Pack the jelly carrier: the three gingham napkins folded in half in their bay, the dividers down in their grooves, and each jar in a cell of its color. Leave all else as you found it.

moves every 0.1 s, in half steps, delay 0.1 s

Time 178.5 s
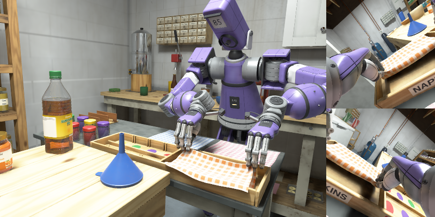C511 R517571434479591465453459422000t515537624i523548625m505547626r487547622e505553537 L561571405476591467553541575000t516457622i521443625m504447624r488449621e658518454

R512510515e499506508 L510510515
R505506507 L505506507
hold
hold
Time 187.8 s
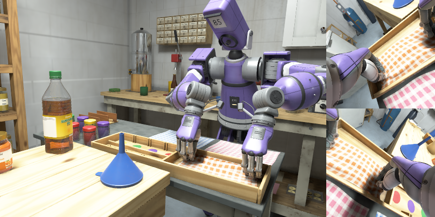C511 R521578435510598516449519416003t515538624i521555625m504556626r487551622e514541520 L562578410511598516557481580008t515465625i521442626m504442625r487441622e640511449

L498490498
Rr500507500
hold
hold
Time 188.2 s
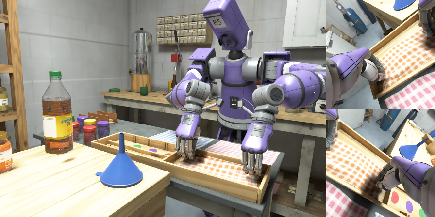C511 R521577434510598516449519416007t515536625i521558625m504558626r487558622e514540520 L562577410511598516557481580008t515465625i521442626m504442625r487441622e640510449

R500488498498500500500 L500488496498500500500
R498472496496500502500 L497472494496500502500e504482500
R498456498493500505500 L498458496493500505500
R500452504489500507500 L502452502489500507500
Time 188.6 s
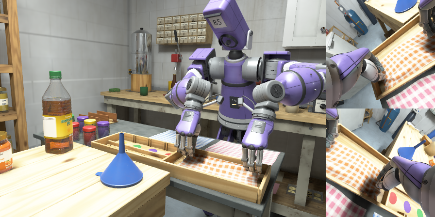C511 R521572434508599513449516415008t515536625i521558625m504558626r487559622e513539520 L561572409509599513557484581008t515465625i521442626m504442625r487441622e641507449

R508450513485500510500 L511450507485500510500
R515454524483500510500 L517452512483500512500
R517466528485500510500 L520464516487500512500
R513478525491500505500 L518476514491500507500
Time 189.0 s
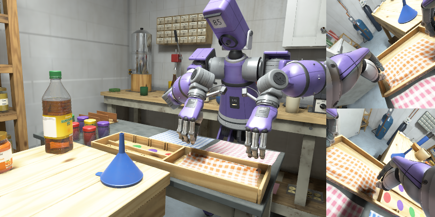C511 R523562437501600502448502414008t515536625i521558625m504558626r487559622e509541523 L564563411502600502558497582008t515465625i521442626m504442625r487441622e650505451

R508490513496500502500 L511488509
R502498504
hold
R502500500500500500500
